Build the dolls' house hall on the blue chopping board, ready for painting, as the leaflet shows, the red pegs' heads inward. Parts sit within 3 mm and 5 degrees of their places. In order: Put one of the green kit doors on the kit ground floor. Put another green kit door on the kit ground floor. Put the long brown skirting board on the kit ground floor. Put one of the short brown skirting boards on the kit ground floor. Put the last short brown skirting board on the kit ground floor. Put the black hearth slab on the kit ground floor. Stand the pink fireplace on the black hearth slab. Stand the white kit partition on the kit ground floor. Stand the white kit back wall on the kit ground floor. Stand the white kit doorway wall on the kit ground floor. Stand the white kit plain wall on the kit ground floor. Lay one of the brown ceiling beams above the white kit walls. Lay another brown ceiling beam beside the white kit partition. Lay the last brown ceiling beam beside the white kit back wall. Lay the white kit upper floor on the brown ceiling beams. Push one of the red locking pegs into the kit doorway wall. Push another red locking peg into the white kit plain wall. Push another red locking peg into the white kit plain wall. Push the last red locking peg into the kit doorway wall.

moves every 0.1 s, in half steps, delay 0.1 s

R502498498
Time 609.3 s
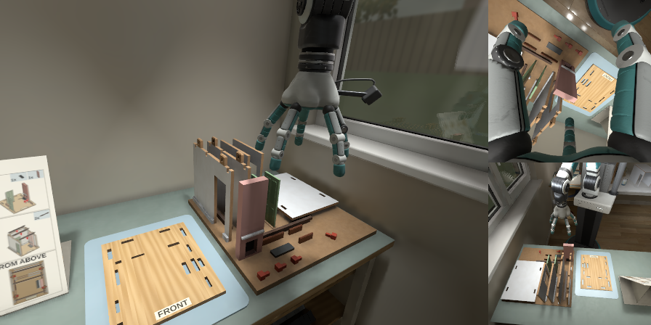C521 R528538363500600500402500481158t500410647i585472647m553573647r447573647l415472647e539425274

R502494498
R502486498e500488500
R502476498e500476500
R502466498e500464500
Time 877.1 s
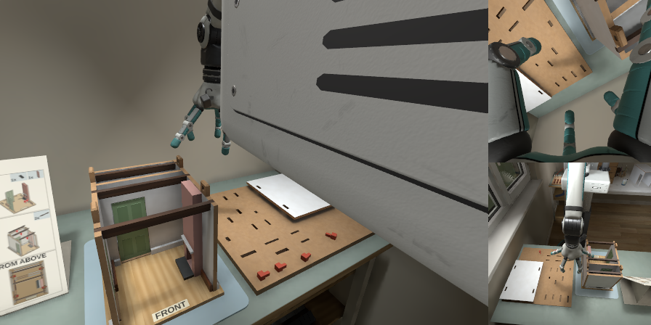C521 R479547405497600503447496585114t500432647i613464629m537551647r463551647l387463629e518411342

Rt500508500m493491500r507491500
Rt500508500m493491500r507490500
Rt500508500m493490500r507490500
Rt500508500m493490500r507490500
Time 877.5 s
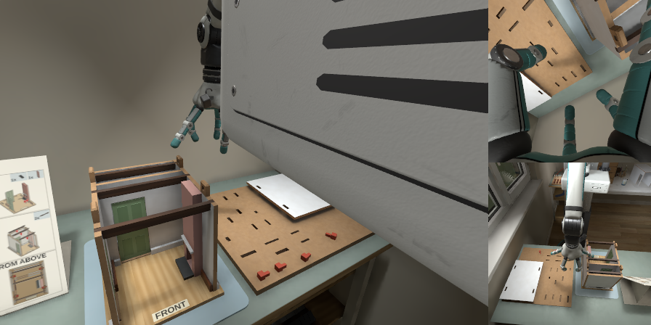C521 R479547405497600503447496585089t500442647i613464629m529540647r471540647l387463629e518411342

Rt500509500m493490500r507491500
Rt500510500m493491500r507491500
Rt500510500m493491500r507491500
Rt500511500m493491500r507490500
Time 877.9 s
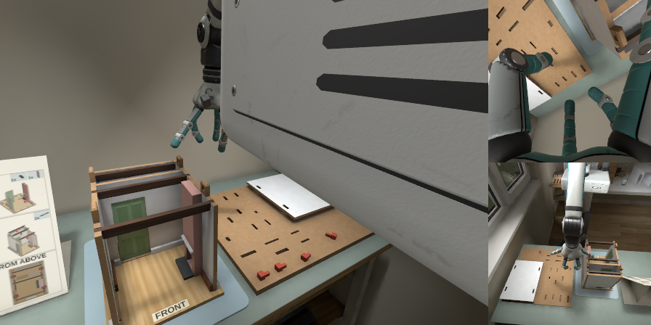C521 R479547405497600503447496585063t500453647i613464629m521529647r479529647l387463629e518411342

Rt500511500m497495500r504494500
Rt500511499m497495499r503495499
Rt500511499m498496499r502496499
Rm498497500r502497500
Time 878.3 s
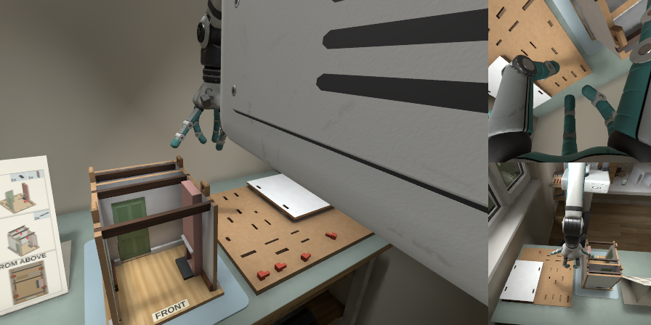C521 R479547405497600503447496585043t500466647i613464629m516522647r484522647l387463629e518411342

Rt500505500
Rt500504500
Rt500502499m498498499r502498499
Rt500507497i496501503m496494497r504494497l503501502
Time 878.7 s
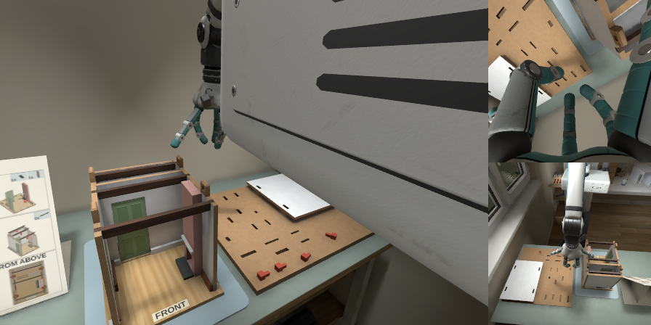C521 R479547405497600503447496585033t500475646i613464629m514519647r486519647l387463629e518411342

Rt500501500i500499500m499499500r500500499l501500500
Rt500503499i499500501m498498499r501498499l501500500
Rt500498502i502499498m502503502r498503502l496499496
Ri501500499m502502501l494498494
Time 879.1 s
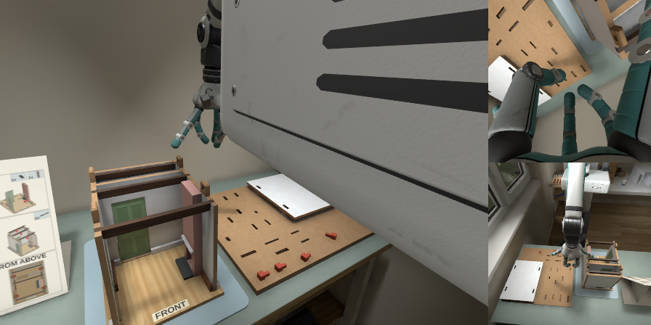C521 R479547405497600503447496585026t500478645i612464630m512517646r488516645l392465634e518411342

hold
Rm501501500l496499496 B499495500
Rl496499496 B497483499
B494469497
B492457496
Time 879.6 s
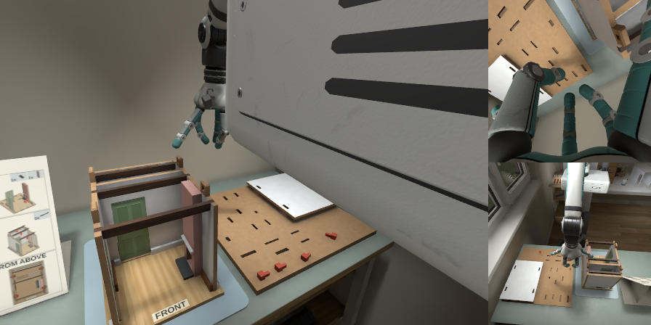C521 R481547406497600503447496585031t500476647i613463629m514519647r487518647l390464632e521411343

B491451496
B491453497
B493462497
B496476498
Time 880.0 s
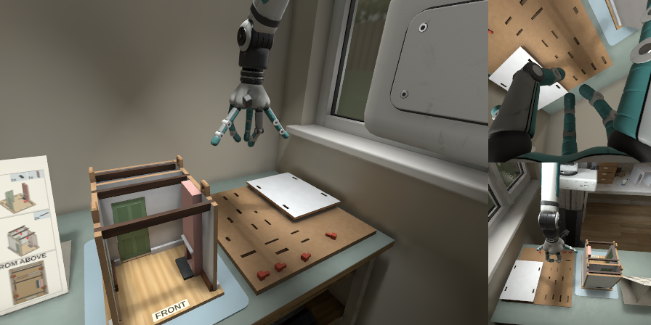C521 R507547414497600503449496586031t500476647i613463629m514519647r487518647l390464631e545411351

B498491499
hold
hold
hold
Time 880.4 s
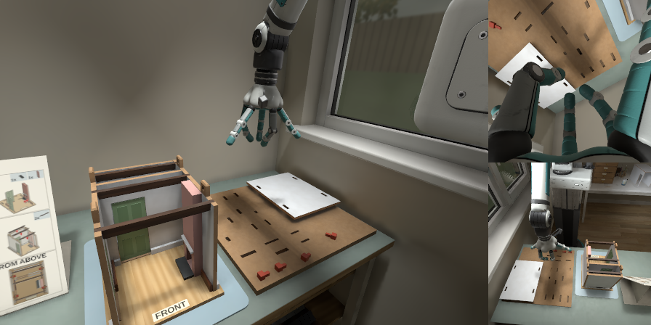C521 R509547415497600503449496586031t500476647i613463629m514519647r487518647l390464631e547411351

hold
hold
hold
hold
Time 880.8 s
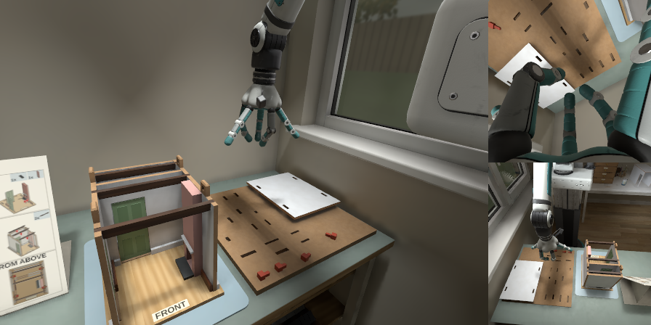C521 R510547415497600503449496586031t500476647i613463629m514519647r487518647l390464631e547411351

R502496498
R502488498
R506480501
R515488505504498501500
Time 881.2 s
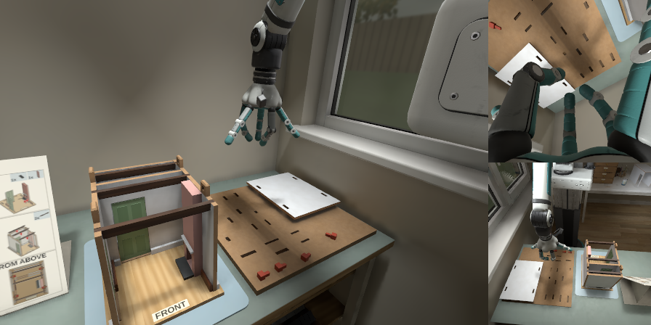C521 R510546415497600503449496586031t500476647i613463629m514519647r487518647l390464631e548411351

R529504511508498499500
R545526520514496498500
R560544527522492500500
R576564529528490503500
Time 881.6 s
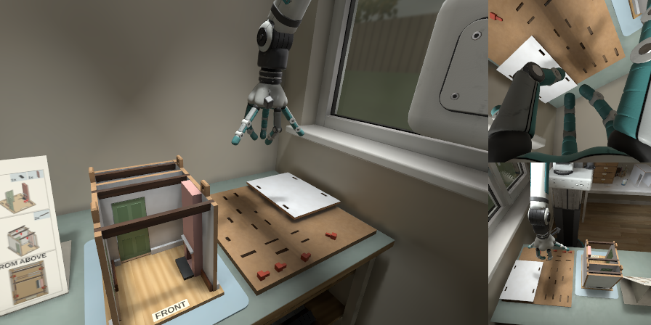C521 R515547418497600509447491584031t500476647i613463629m514519647r487518647l390464631e550410351

R590576532533492508500
R597580535536502516500
R599576537534512524500
R608572533536512526500
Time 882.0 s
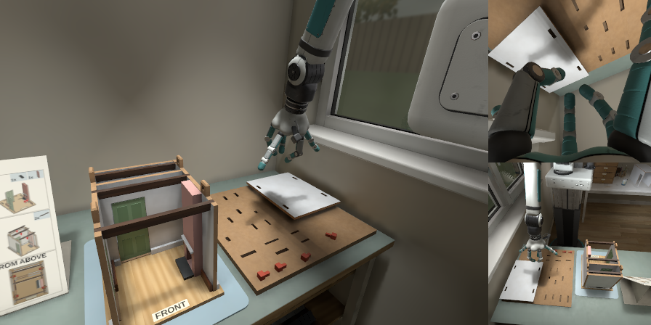C521 R533563426491594531445469578031t500476647i613463629m514519647r487518647l390464631e557415359

R615568526536506524500
R613566503538498525500
R600564483538492529500
R577562466533492530500
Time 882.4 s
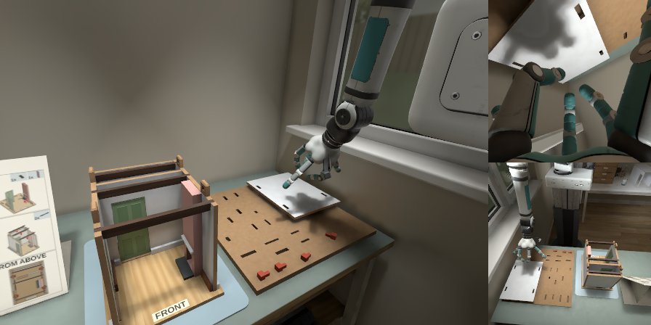C521 R555578432475580555457440568031t500476647i613463629m514519647r487519647l390464631e574430370

R551558462526494527500
R525562472515496517500
R508566487
R501556494502500502500
